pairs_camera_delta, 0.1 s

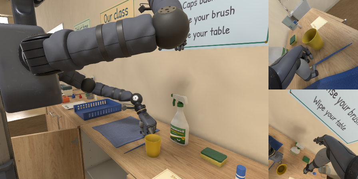R 158 -187 718, 2 98 21, 79 -14 60, 96, tips 15 -12 123, 21 106 124, 4 106 125, -13 107 122, -28 104 102. L 68 265 881, 2 98 21, -62 -15 77, 10, tips 17 -29 106, 18 -65 107, 6 -44 74, -10 -40 66, -22 -39 60. Camera 1283, -2 -98 -21

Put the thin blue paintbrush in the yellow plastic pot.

R: position x=+0 y=+0 z=+0 | L: position x=+3 y=+13 z=-2 rotation rx=+0.1 ry=+0.0 rz=-0.3 grip=-1 thumb thumb_x=+0 thumb_y=+0 thumb_z=+0 index index_x=+0 index_y=+0 index_z=+0 middle middle_x=+0 middle_y=+0 middle_z=+1 ring ring_x=+0 ring_y=+0 ring_z=+0 little little_x=+1 little_y=+0 little_z=+0
